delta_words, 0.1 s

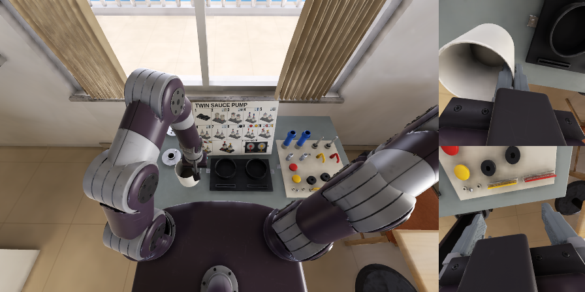R 528 648 263, 0 100 0, 100 0 -1, 94. L -99 719 320, -1 100 -1, 100 1 0, 7. Base. Head 0 58. Camera 860, 0 85 53, 100 0 0

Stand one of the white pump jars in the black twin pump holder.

R right 0 L right 57 up 5 away 10 tipaway 0 close 7 B500500500
